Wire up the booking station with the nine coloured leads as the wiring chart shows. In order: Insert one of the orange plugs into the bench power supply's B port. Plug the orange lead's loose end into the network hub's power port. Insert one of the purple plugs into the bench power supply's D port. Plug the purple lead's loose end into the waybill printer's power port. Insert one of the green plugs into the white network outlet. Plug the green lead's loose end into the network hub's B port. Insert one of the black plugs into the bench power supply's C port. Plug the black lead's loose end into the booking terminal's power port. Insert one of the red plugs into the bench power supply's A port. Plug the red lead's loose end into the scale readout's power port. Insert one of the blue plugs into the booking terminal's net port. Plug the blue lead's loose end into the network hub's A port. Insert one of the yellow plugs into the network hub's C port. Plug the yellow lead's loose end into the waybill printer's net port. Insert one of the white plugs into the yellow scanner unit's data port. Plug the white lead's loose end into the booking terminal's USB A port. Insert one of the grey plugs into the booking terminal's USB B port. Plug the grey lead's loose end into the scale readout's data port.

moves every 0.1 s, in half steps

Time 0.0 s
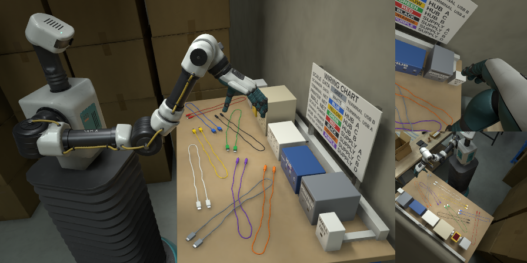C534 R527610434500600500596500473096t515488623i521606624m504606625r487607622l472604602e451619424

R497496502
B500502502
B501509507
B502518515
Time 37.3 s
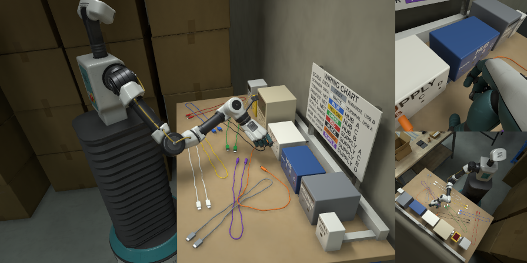C534 R559690501533592521553500415028t516515609i516574608m506544574r490541566l478539559e458669482

R508472578500444500500t501510497i501495500
R505474570500444500500t501504499i501495500
R501478556500444500500t500502500i500499500
R497482541500444500500t499498500i500496499m500500499r500500499l501500499
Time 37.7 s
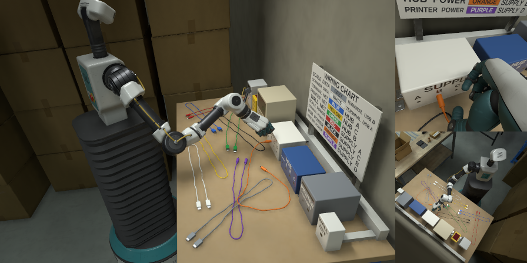C534 R560685516522592531582500442016t517524606i517567608m506544574r490541566l478539559e459668482

R494488525500444500500t500502500i500499500m499500500r499500500l501500500
R490492510500444500500t501503500m500500501
R486498496498446501500t501505499i501496499m500500499r500500499l500500499
R484504482498446501500t501503500i500500501m501500500r500500501l500500501
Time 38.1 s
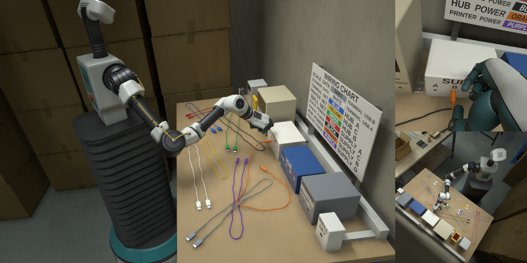C534 R558684519509593536598500478013t517527606i518565607m506544574r490540566l479539559e459660470

R480508468498444501500t500503499i500496499m500500499r500500499l500500499
R474512454500444500500t500500501i499502501m500500501r500500501l500500501
R473514447500448500500
R475514443500452500500
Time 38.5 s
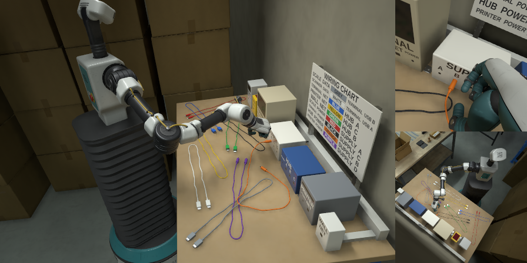C534 R553687511494593536599500517011t517528606i517565608m506543574r490540566l479539560e459638453

R477514442498456501500i500501500
R477514442498456501500
R475514443498454501500
R474514444500454500500
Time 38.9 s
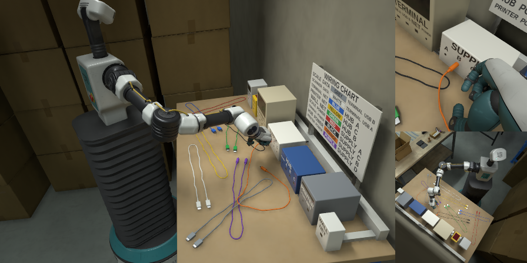C534 R549691499483593532589500546012t517528607i517566608m506544574r490540566l479539560e461625450

R474512451500456500500
R476510463500464500500
R481506476500474500500
R487502487
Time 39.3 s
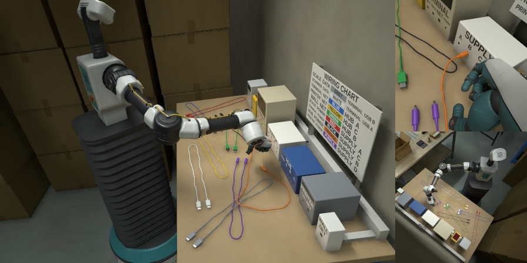C534 R544694491476593527574500567012t517528607i517566608m506544574r490540566l479539560e462629452

hold
hold
hold
B499499500
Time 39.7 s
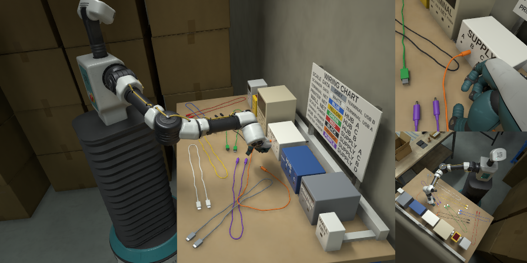C534 R544694490475593526573500568012t517528607i517566608m506544574r490540566l479539560e462630452

B497494500
R497496500 B493486501
B489477502
B487473502
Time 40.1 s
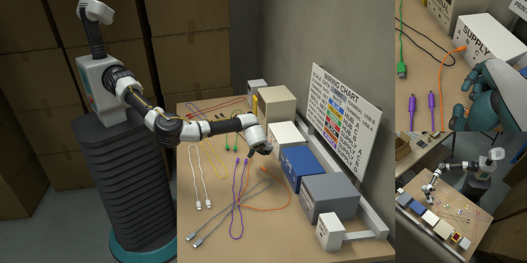C534 R545694484475593526573500568012t517528607i517566608m506544574r490540566l479539560e463630446

B486472501
B488475501
B491481501
B495490501
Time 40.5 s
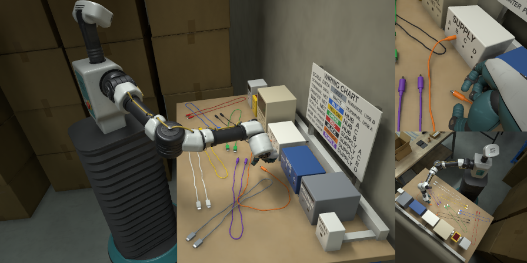C534 R547694473475593527573500568012t517528607i517566608m506544574r490540566l479539560e465630435

hold
hold
hold
hold
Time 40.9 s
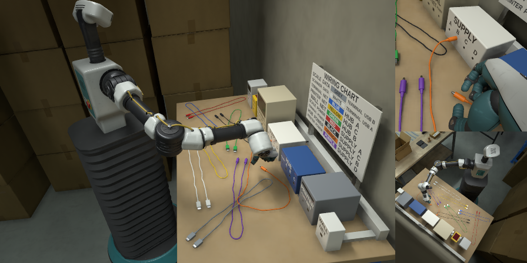C534 R547694474475593526573500569012t517528607i517566608m506544574r490540566l479539560e465629434

hold
hold
hold
hold
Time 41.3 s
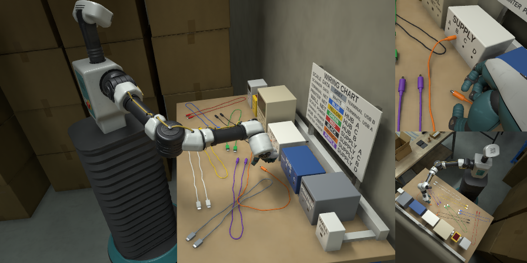C534 R547694473475593526573500569012t517528607i517566608m506544574r490540566l479539560e465630434

R507504502
R521512501
R538524503
R545528505499500498500
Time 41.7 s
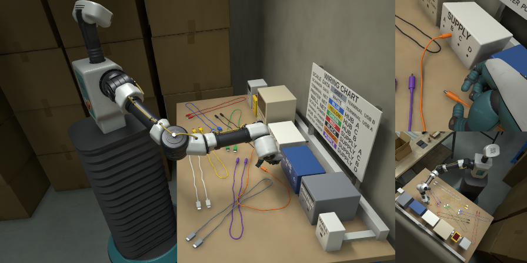C534 R553698473475593527573500568012t517528607i517566608m506544574r490540566l479539560e468639441

R537526509
R528518506
R512508503
hold
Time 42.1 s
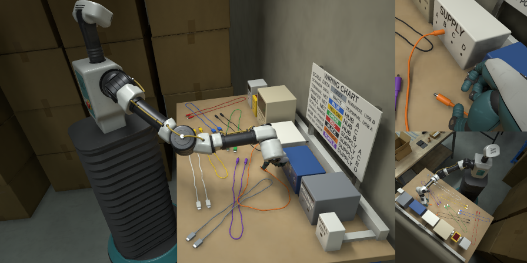C534 R558701474477594526573499568012t517528607i517566608m506544574r490540566l479539560e474645452

hold
hold
R495510509500506503500
R489526519500512503500
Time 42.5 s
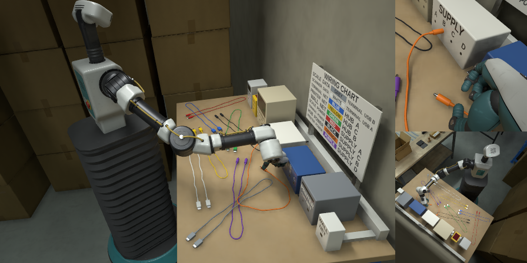C534 R557703475477594527575499566012t517528607i517566608m506544574r490540566l479539560e474646452

R483544526501518504500
R481548528501520502500
R483540521501516502500
R489528512500508500500
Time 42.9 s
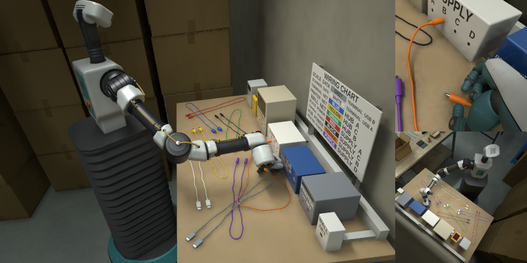C534 R555713479479593530582500557012t517528607i517566608m506544574r490540566l479539560e468651449

R495516504
R496510501
hold
Rt499500500
hold
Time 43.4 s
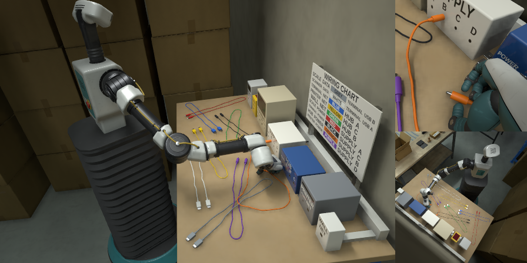C534 R555714479480593530583500556012t518528606i518566608m506544574r490540566l479539560e468652450

hold
Rt499505500i500495500
hold
hold
Ri501495500
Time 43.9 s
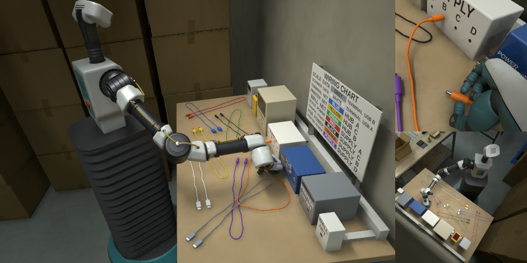C534 R555714479480593530583500556005t518532606i518562607m506544574r490540566l479539560e468652450

R497502502
Rt499498501i500496501
Rt499497501i500496501
Rt500501499i500499499
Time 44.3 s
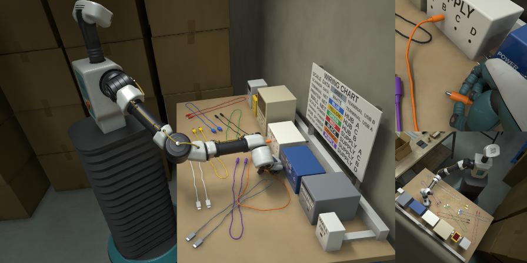C534 R555714480480593530583500556004t518531606i518557608m506544574r490540566l479539560e468652450

Rt500506498i501495497m500500497r500500497l500500498
Rt501511496i502492495l501500497
Rt501510496m500500497r500500497
Rt501511496i502490496m500500497r500500497l501501497
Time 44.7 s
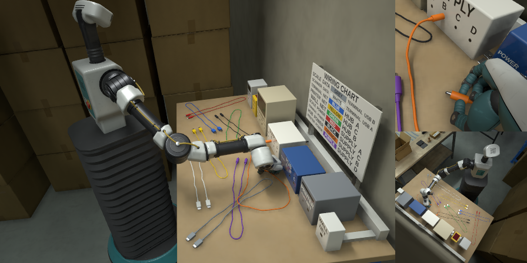C534 R555714479480593530583500556001t518534605i520556606m506544571r490540563l479539557e468652450

Rm500500497r500500497
Rm500500497r500500497l500500498
Ri499490494m500500497r500500497l500500498
hold
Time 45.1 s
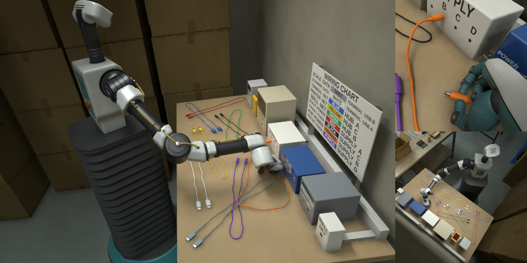C534 R555714479480593530583500556000t518534606i518556607m506544567r490540559l479540554e468652450

Rm500500497r500501497l500501498
R497500502
R497488502m500500497l500501498
R497472502500502500500
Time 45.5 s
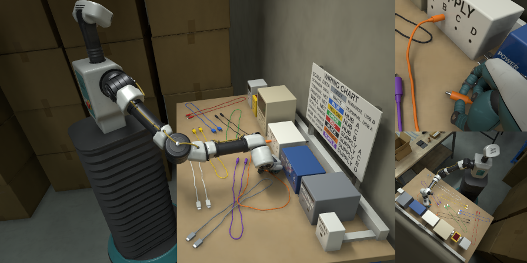C534 R555713479479593530583500556001t518534606i519556607m507544564r490541557l478541552e468652450

R500452500500510500500t501509496i502492496m500501498r500501499
R502442499498520501500t500505498i501495498l500501499
R504446499497536502500t500504498i501496498m500501499
R508460501497548502500r499501499
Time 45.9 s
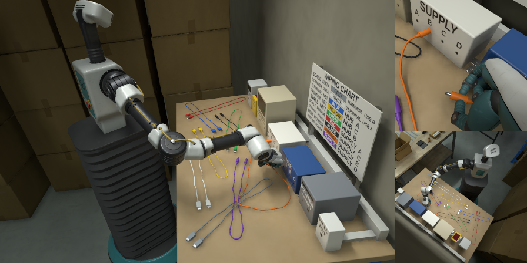C534 R556704479484594531591502540001t518534606i519557608m506545562r490542556l478542551e464645442

R510472503498554504500i501495497
R510478503498556504500t501506497i501493497
R510482503498556504500t501507496i501492496
R510484503500556503500t501508496i501491495
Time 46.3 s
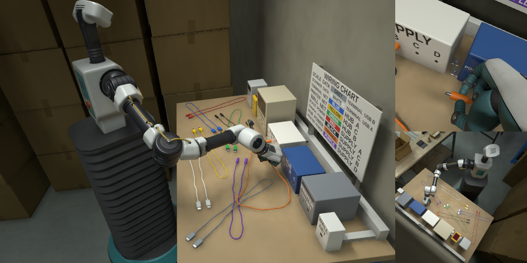C534 R559700479494594534600505503001t518534606i519556608m506545562r490543556l478542551e461643437

R505486503501558504500t501509495
R501486502501558504500t501511495i502490494
R496484501499556506500
R490484500499556506500t501512494i502489494
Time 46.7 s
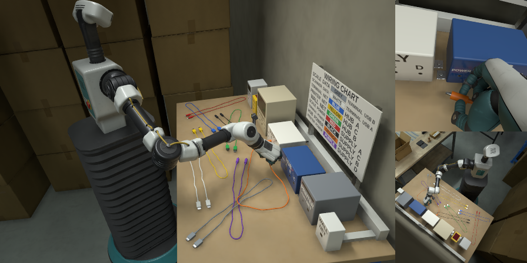C534 R560698479505594534593508464001t517535606i519556607m506545562r490543556l478542551e459648439

R484486500501556504500t502512494
R479486499501556504500
R474486500501556504500
R470486501501556504500
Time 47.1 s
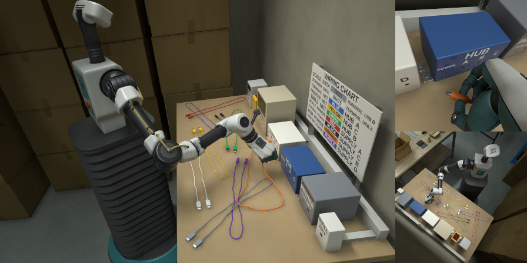C534 R557695479514594532575511435001t518535606i519556608m506545562r490543556l478542551e458654443

R464488500502554506500
R460486498504554505500
R458486498504554505500
R459486500504554505500
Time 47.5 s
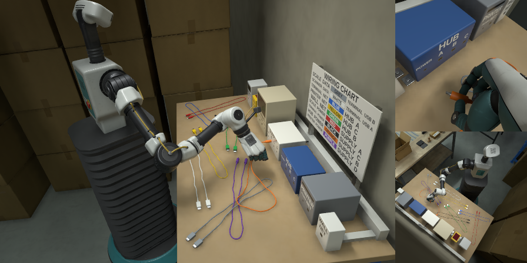C534 R549693478524593526540515410001t518535606i519556608m506545562r490543556l478542551e457660448

R462488500504552505500
R464490500502546503500
R473492501502536503500
R480492501501526502500
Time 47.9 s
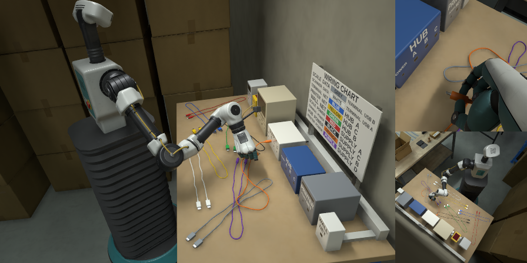C534 R543691477530593520511517402001t518535606i519556608m506545562r490543556l478542551e458665454

R490494500501514502500t502510495i502490495
Rt501506497i501494497r500501500
Rt501505498i501495498
hold
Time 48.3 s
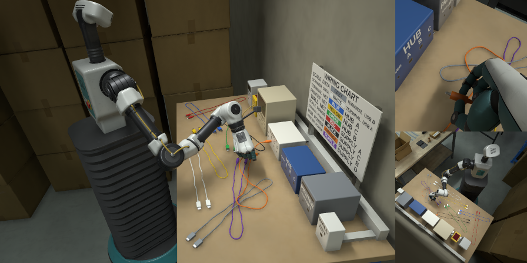C534 R542691477530593519507518402001t518534606i519556608m506545562r490543556l478542551e458666455

hold
hold
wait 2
R498498504
hold
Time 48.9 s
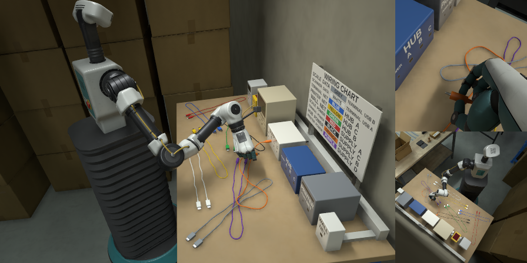C534 R542691478530593519507518402001t518534606i519557608m506545562r490543556l478542551e458666456

hold
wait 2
B498502498
hold
hold
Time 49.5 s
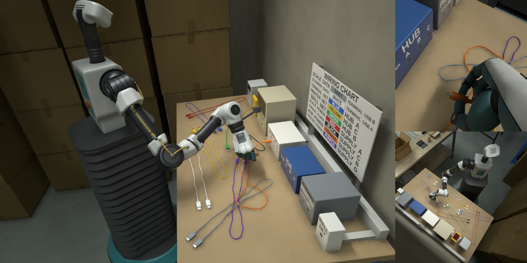C534 R541691477530593519507518402001t518534606i519557608m506545562r490543556l478542551e457666456

hold
hold
hold
R498496501
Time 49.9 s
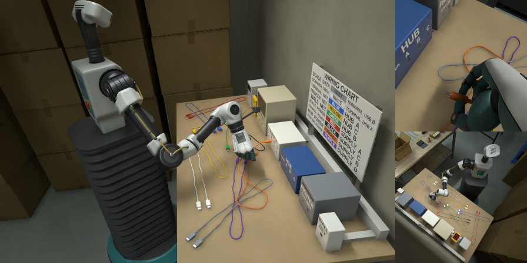C534 R541691477530593519507518402001t518534606i519557608m506545562r490543556l478542551e457666456

hold
hold
hold
hold
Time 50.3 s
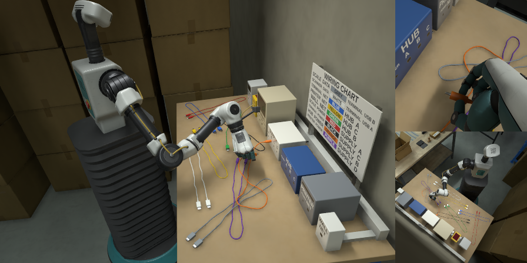C534 R541691477530593519507518402001t518534606i519557608m506545562r490543556l478542551e457666456

R511504501
R524514501
R538524503
R545530505
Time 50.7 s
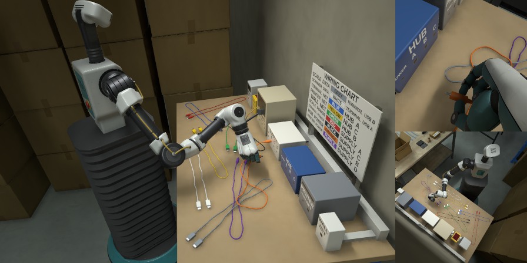C534 R547695477530593519507518402001t518534606i519557608m506545562r490543556l478542551e459668461

R541526503t501506497i501494496
R530518502t501507497i501492496
R516506500t501509496i501491495
Rt501506497i500494497
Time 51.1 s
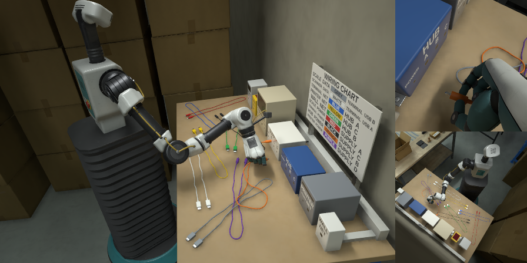C534 R553699477530594519507518402001t518534606i519556608m506545562r490543556l478542551e462670468

hold
hold
hold
R514508502499502498500
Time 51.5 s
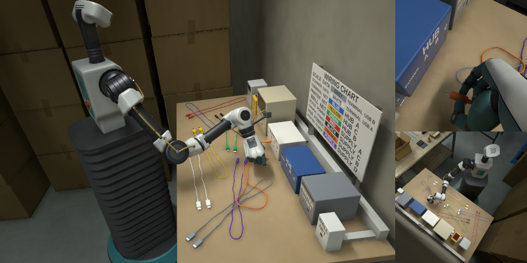C534 R553699477530593519507518402001t518534606i518556608m506545562r490543556l478542551e462670468

R532518502499504498500
R547526504500506497500
R552526505499506496500t501507497i501493496
R544520504499504496500t501508497i502492496
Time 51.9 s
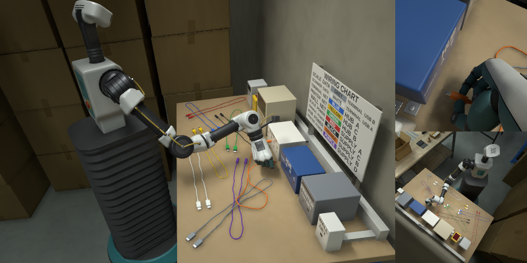C534 R563705478532593518504517402001t518534606i518556608m506545562r490543556l478542551e466669478

R530512502t501509496i502491495
R513502500t501511495i502490495
R503498500t501507497i501494497
Rt501505497
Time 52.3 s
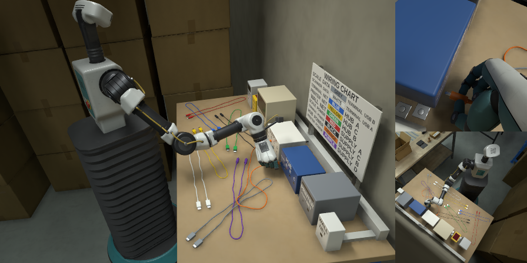C534 R566706478533593517504517402001t518534606i519556608m506545562r490543556l478542551e469668482

hold
hold
hold
hold
R494494499
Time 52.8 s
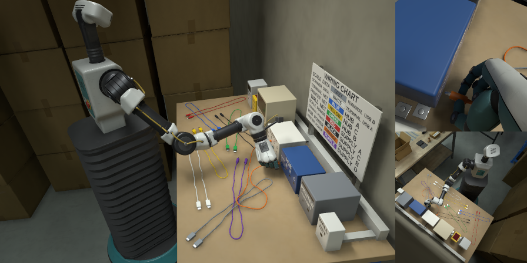C534 R566706478533593517504517402001t519534606i520556608m506545562r490543556l478542551e469668482

hold
hold
hold
R503494500
R506494501501500502500
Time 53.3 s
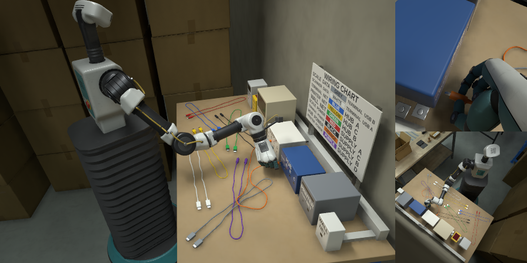C534 R566706478533593517504517402001t519534606i520556608m506545562r490543556l478542551e469668481

R507494502
R506496501
R506496501
R504494502
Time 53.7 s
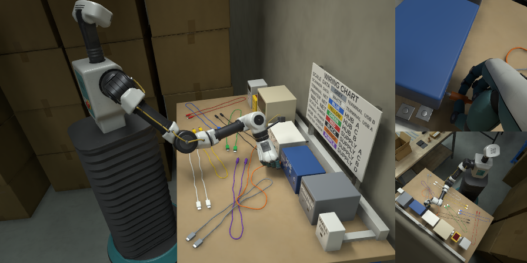C534 R568706478532593518503518402001t519534606i520556608m506545562r490543556l478542551e471667483

R506494501
R508496501500502500500t501507497
R507496502t501508496i501492495
Rt502509496i501491494
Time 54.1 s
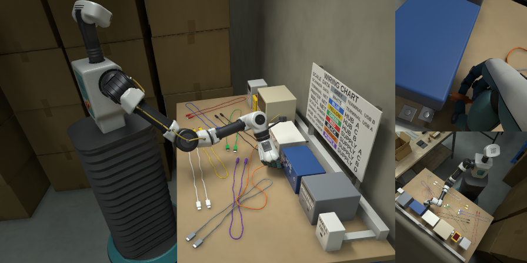C534 R569705478532593518502518402001t517534606i520556608m506545562r490543556l478542551e472666484

Rt502510495i501490494
Rt502511495i501489494
Rt503512494
R502496503500502500500t504518490i504484489m500500501
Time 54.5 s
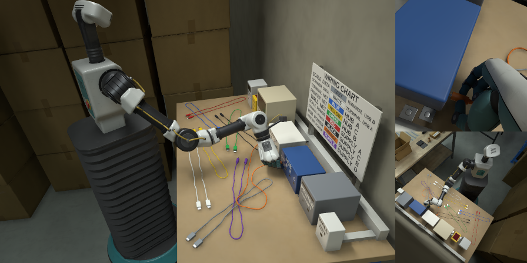C534 R569705478532593518502518402001t517534606i519556608m506545562r490543556l478542551e472666485

R505496503500506500500t505522487i505480486
R508494504499508498500t505522486
R511494504499506498500t505523486i505480485
R512494503
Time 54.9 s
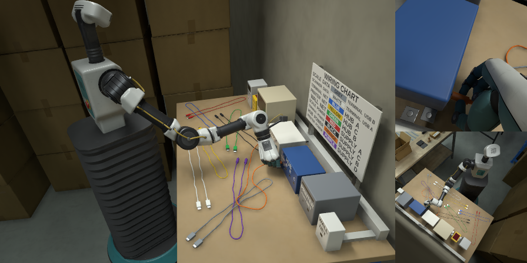C534 R569705479533593516498517402001t517535606i519556608m506545563r490543556l478542551e473665487

R514494502500502500500
R517494502
R517494502
R514494502
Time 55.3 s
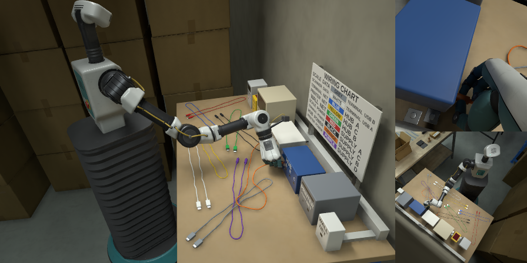C534 R571706478533593516497517402000t516535606i519556608m506545563r490543556l478542551e475664489

hold
R514494502
Rt505522486i505479485
R508494501
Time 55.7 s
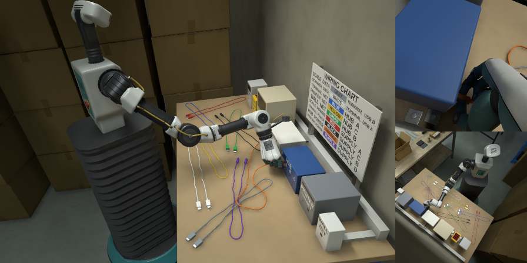C534 R571706478533593516497517402000t515535606i519556608m506545563r490543556l478542551e475663489

R497494500500498497500
R492494499
R493496501500498500500
hold
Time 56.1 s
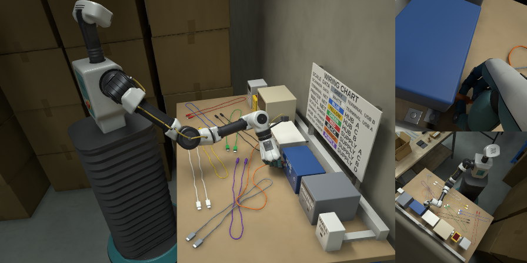C534 R571706478534593516499518402000t516535606i519556608m506545563r490543556l478542551e474665487

Rt504521487i504481487m500500499
Rt503517490i503484490r500500499
Rt502512493i502488493m500501498l500500499
Rt502511495i502490494m500500499
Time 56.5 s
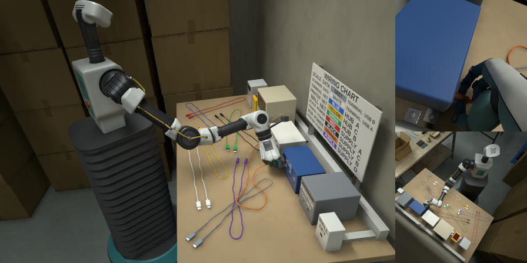C534 R570706478533593516499518402001t517535606i521556609m506545562r490543555l478542550e474665487

R496496501t502511494
R496494501t501513493i499487492m500500501l501500501
Rt502516491i500485489
Rt502518490i500483488r500500501
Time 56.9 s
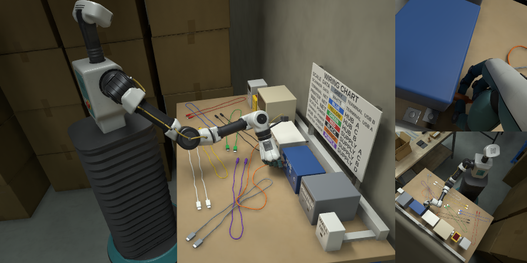C534 R570706478533593516499518402001t517535606i519556608m506545562r490543555l478542551e473665487

Rt503520488i502481487
Rt503522486i504480485
Rt502518490i503483489
Rt501506497i501494497
Rt500499500i500501500
Rt500496500i500503500
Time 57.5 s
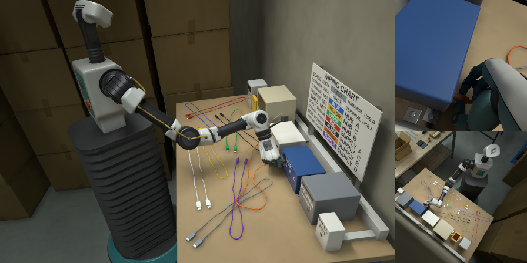C534 R570705478533593516499518402003t517534607i519557609m506546562r490543556l478542551e473665487

Rt500495500i500505499
Rt500492500i499509499m500499505r500500503l501498502
Rt500496500i498507499m500499506r500498506l500499503
Rt501500500i499503500m500500506r500499504l501498505
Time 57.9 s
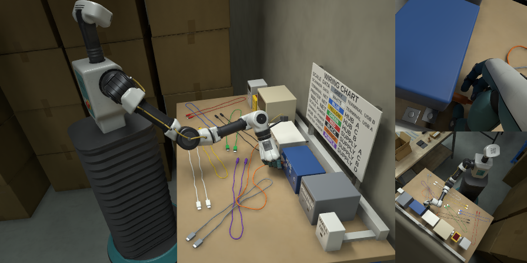C534 R570705478533593516499518402013t517527607i518566608m506544567r490542560l478541553e473665487

Rm500500506r500497504l500499503
Rm500499505r500499504l501498503
Rm500499504r500498503l500499503
Rr500500502
